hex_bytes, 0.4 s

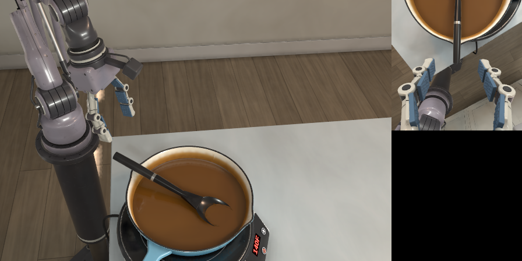R -138 570 572, 22 97 -11, -44 0 -90, 66. Camera 818, 2 72 70, 100 -3 0

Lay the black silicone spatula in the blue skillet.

done
